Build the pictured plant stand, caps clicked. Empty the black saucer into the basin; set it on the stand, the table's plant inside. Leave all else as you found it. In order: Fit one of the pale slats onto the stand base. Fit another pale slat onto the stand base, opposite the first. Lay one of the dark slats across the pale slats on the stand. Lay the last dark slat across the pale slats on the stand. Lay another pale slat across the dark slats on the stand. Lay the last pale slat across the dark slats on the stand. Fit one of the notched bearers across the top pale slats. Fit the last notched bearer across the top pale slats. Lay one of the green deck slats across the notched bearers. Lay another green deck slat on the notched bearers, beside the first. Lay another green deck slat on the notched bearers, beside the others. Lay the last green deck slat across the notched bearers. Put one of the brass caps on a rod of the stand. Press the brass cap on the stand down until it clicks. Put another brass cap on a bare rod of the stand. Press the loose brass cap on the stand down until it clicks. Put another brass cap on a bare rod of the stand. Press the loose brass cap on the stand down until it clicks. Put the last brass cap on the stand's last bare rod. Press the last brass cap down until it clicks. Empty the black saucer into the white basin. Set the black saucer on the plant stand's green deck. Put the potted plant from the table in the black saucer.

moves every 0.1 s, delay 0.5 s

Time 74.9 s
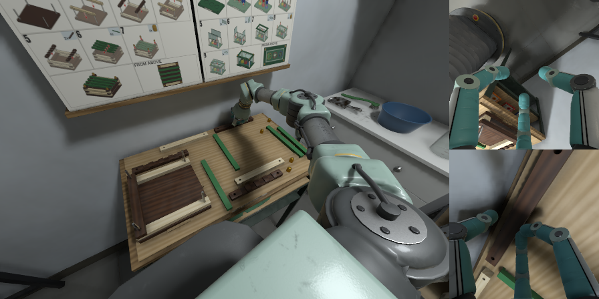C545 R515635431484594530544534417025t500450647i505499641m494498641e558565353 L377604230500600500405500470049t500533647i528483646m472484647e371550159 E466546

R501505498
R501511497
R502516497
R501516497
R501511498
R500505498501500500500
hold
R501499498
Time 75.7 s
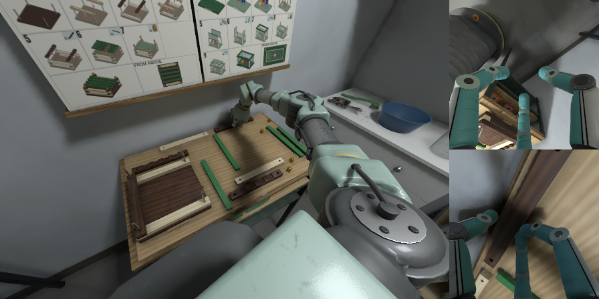C545 R515637431484594530544534417025t500450647i505499641m494498641e558566353 L377604230500600500405500470049t500533647i528483646m472484647e371550159 E466546

hold
hold
Rt500517500
Rt500508504
Rt500511502
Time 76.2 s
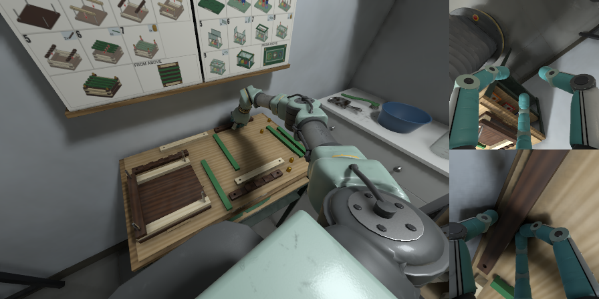C545 R515641431484594531544535417025t500450647i505499641m494498641e557568352 L377604230500600500405500470049t500533647i528483646m472484647e371550159 E466546

Rt500510502
Rt500513501
Rt500513501i490498494
hold
hold
hold
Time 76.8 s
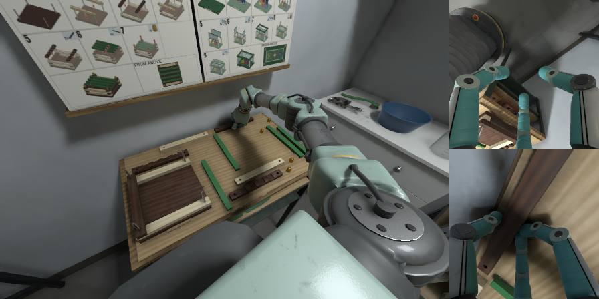C545 R515641431484594531544535417021t500456650i505499641m494499641e557568352 L377604230500600500405500470049t500533647i528483646m472484647e371550159 E466546

R500490498
R499480495499502500500
R491470482499508500500
R482466467498516501500
R473470450498523500500
R469474442497527500500
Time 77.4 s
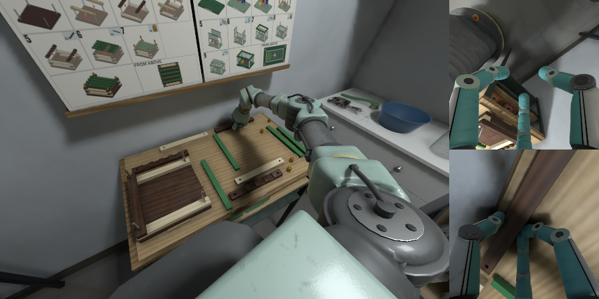C545 R515640431484594531544535417018t500460652i505502642m494501642e557568352 L377604230500600500405500470049t500533647i528483646m472484647e371550159 E466546

R467479439497529500500
R465481439496529501500
R465482439496530501500
R465483438496530501500
R466482438497530501500e470487507
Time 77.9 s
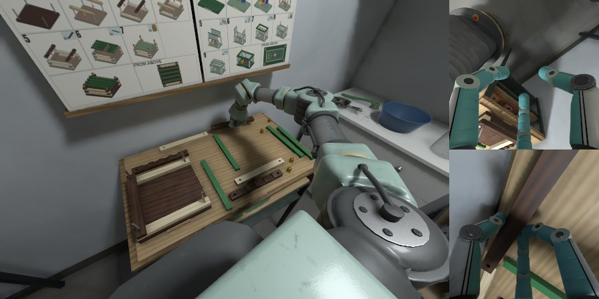C546 R510630422488594531532533411017t500462652i505502642m494502642e564561352 L377604229500600500405500470049t500533647i528483646m472484647e371550159 E466546

R466482438497529500500
R467481439496529500500
R466481439496529500500
R467482439496529501500
R466482439496529501500
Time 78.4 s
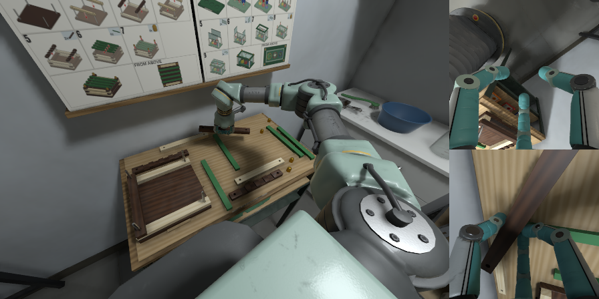C545 R497623397500596529492529405017t500462652i505502642m494502642e561556353 L377604230500600500405500470049t500533647i528483646m472484647e371550159 E466546

R467484439496530501500
R467485439496530501500
R468489440497529501500
R469492442498528502500
R476497453498523502500
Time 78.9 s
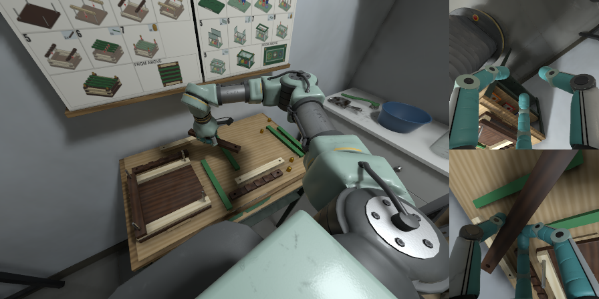C545 R483615372511597523454525415017t500462652i505502642m494502642e546551355 L377604230500600500405500470049t500533647i528483646m472484647e371550159 E466546

R483501466499517502500
R492502482499509501500
hold
hold
hold
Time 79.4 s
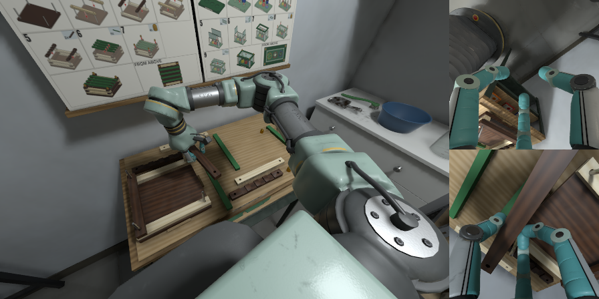C545 R469610346517598513422521441017t500462652i505502642m494502642e528552354 L377604230500600500405500470049t500533647i528483646m472484647e371550159 E466546

hold
hold
hold
hold
hold
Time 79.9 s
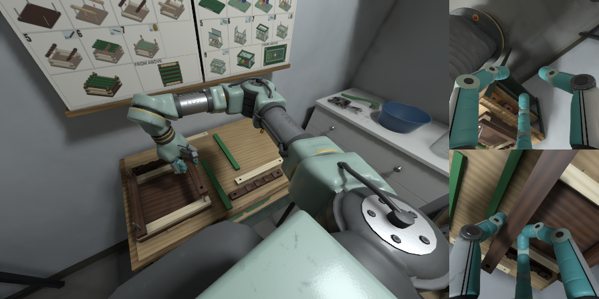C545 R464611337517598509414519453017t500462652i505502642m494502642e521555353 L377604230500600500405500470049t500533647i528483646m472484647e371550159 E466546

R503499501
hold
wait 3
R501499499
R501500498500499499500
R501501497500499498500
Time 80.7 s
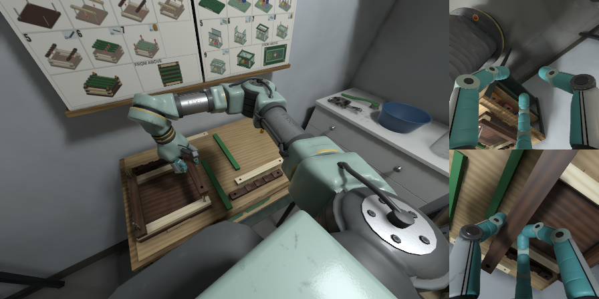C545 R464611338517598509414519453017t500462652i505502642m494502642e521555353 L377604230500600500405500470049t500533647i528483646m472484647e371550159 E466546

R501502497
R501503498
R502504499
R502505499
R502505500501500500500
R502505500
R502505499
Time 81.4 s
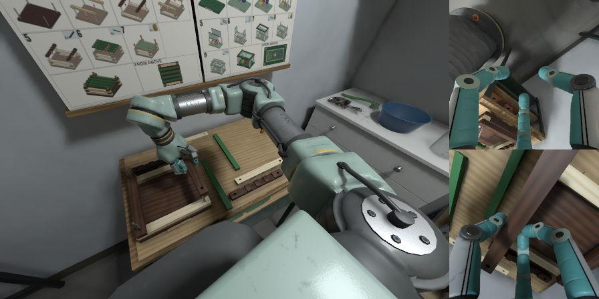C545 R464612337519598509415521452017t500462652i505502642m494502642e520555353 L377604230500600500405500470049t500533647i528483646m472484647e371550159 E466546

R502504499
hold
hold
hold
hold
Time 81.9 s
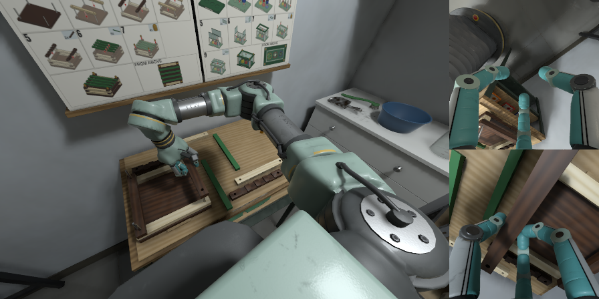C545 R464614337519598510415521452017t500462652i505502642m494502642e520556353 L377604230500600500405500470049t500533647i528483646m472484647e371550159 E466546

hold
R501506499
R501513499500500499500
R501522499
R502525499
R502526499500500499500
R502524499
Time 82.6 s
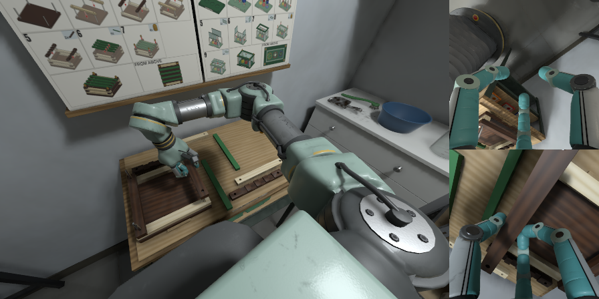C545 R464615337519598510415521452017t500462652i505502642m494502642e520557353 L377604230500600500405500470049t500533647i528483646m472484647e371550159 E466546

R501518499
R501513499
hold
hold
hold
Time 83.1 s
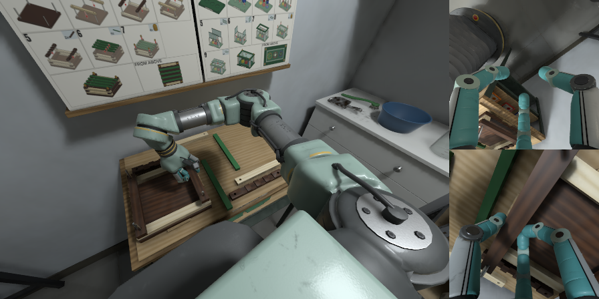C545 R464624337520597510415522452017t500462652i505502642m494502642e520563352 L377604230500600500405500470049t500533647i528483646m472484647e371550159 E466546

R502499499
hold
hold
Rt500516494i516510505m485510505
Rt500507494i524514505m477515505
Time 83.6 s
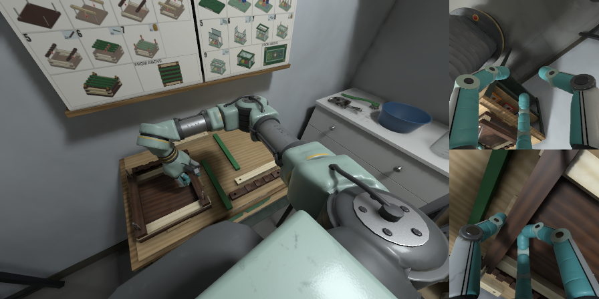C545 R464629337521597510415523452017t500462652i505502642m494502642e519566351 L377604230500600500405500470049t500533647i528483646m472484647e371550159 E466546

Rt500500492i525515504m472517504
Rt500499492i521512501m479512501
Rt500499494i511507500m489507500
Rt500500496m496503500
Rt500500499
Rt500499501
R502496501t500499502
R502489500t500499503
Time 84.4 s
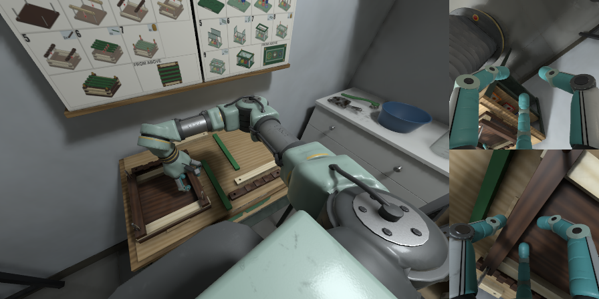C545 R464630337521597510415523452055t500462645i529516646m470517647e519567351 L377604229500600500405500470049t500533647i528483646m472484647e371550159 E466546

R501481501t500499503
R501475502
R499472509500494500500t500499502
R497469521501483499500
R495468533502472498500
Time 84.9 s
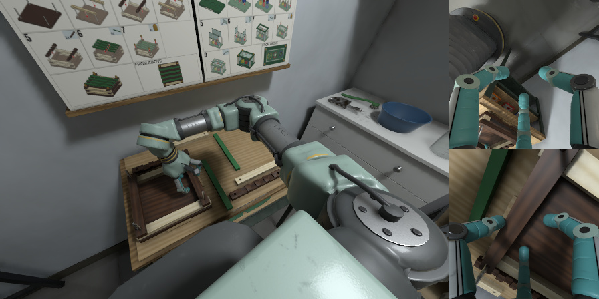C545 R464629337521597510415523452063t500461643i534520646m466520646e519566352 L377604230500600500405500470049t500533647i528483646m472484647e371550159 E466546

R493468542502466498500
R492473546502463498500
R492480547503463499500
R492489547503462499500
R493498546503462500500
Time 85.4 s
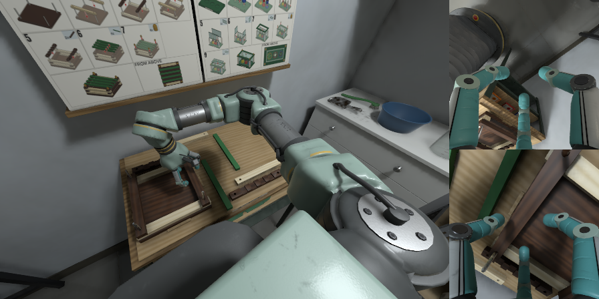C545 R464620340520597511418523447064t500460647i534520646m466520646e519559352 L377604230500600500405500470049t500533647i528483646m472484647e371550159 E466546

R493508546503462500500
R493520547503463501500
R492530548504463501500
R492537549504463501500
R492540548504463501500
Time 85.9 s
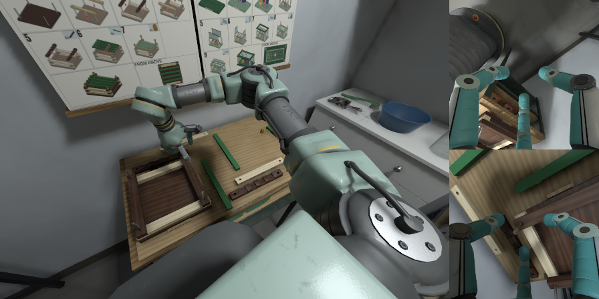C545 R460610359514596523456527415064t500460647i534520646m466520646e522546353 L377604230500600500405500470049t500533647i528483646m472484647e371550159 E466546

R493541546503464501500
R495536539503469501500
R497529529502477501500
R498519517502486502500
R500509507501493501500
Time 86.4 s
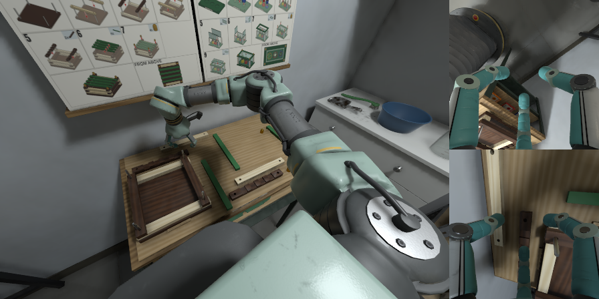C545 R455618379498595530506530405064t500460647i534520646m466520646e526551354 L377604230500600500405500470049t500533647i528483646m472484647e371550159 E466546

R501503502
hold
hold
R501499499
hold
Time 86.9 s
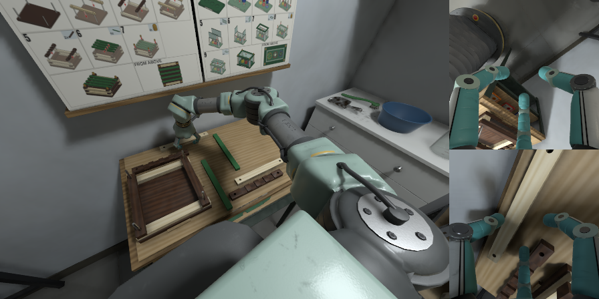C545 R452633394485594530543533416064t500460647i534520646m466520646e526562353 L377604229500600500405500470049t500533647i528483646m472484647e371550159 E466546

hold
Rt500490500i494497502m507496502
Ri490494500m508495501
Ri489493498m511493498
Ri487493497m513492497
Ri488493497m512493496
Ri490494497m511494497
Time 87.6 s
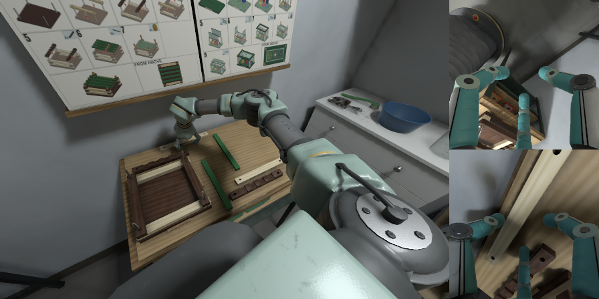C545 R452634395484594530545534417064t500459647i534520646m466520647e526563353 L377604229500600500405500470049t500533647i528483646m472484647e371550159 E466546

Ri490494497m510494497
Ri490494497m510495497
Ri491495497m510495497
Ri491495496m509495496
Ri491495496m509494496
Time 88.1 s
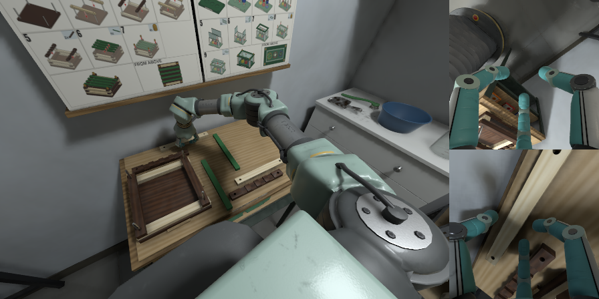C545 R452634395484594530545534417045t500450647i518510645m482510645e526563353 L377604229500600500405500470049t500533647i528483646m472484647e371550159 E466546

Ri490495495m509494495
Ri490496495m510495495
Ri490496495m510497495
R502502499
R501509499500500501500i490498495
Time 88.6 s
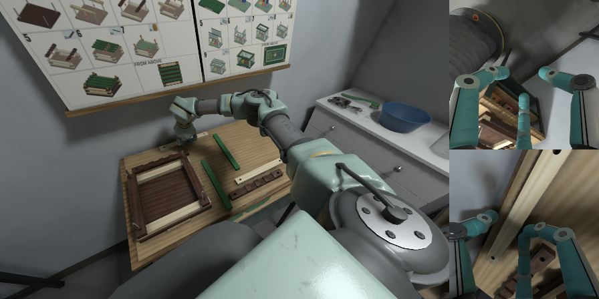C545 R452634395484594530545534417027t500450647i507503641m494503641e526563353 L377604229500600500405500470049t500533647i528483646m472484647e371550159 E466546

R501515499
R501517499
R501513499
R502508499
hold
hold
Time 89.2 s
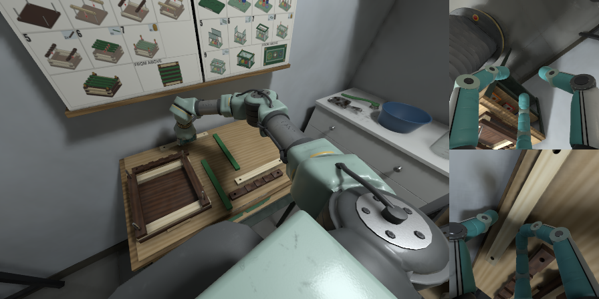C545 R452635395484594530545534417025t500450647i506499641m494499641e526563353 L377604229500600500405500470049t500533647i528483646m472484647e371550159 E466546

hold
Rt500517500
Rt500507504
Rt500511503
Rt500510502
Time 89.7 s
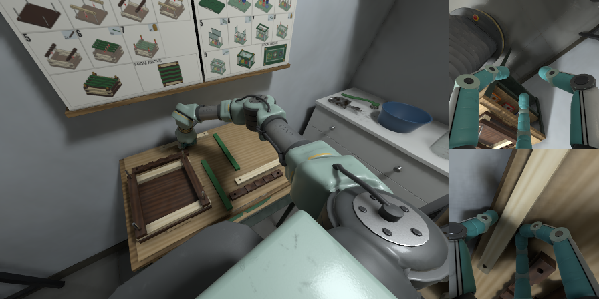C545 R452640395483594530545534417025t500450647i506499641m494499641e526567353 L377604229500600500405500470049t500533647i528483646m472484647e371550159 E466546

Rt500513501m510498494
Rt500514500
hold
hold
Rt500511499
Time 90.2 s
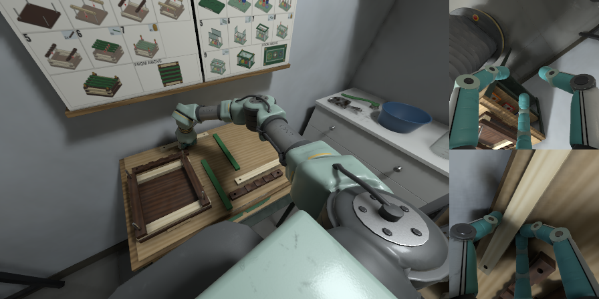C545 R452640395483594530544534417020t500457650i505499641m494499641e526567353 L377604230500600500405500470049t500533647i528483646m472484647e371550159 E466546

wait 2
R501490499
R501479498
R497463489499500500500
R494453478498500499500
R489451463497500499500
R486454453496500498500
R483459446495500497500
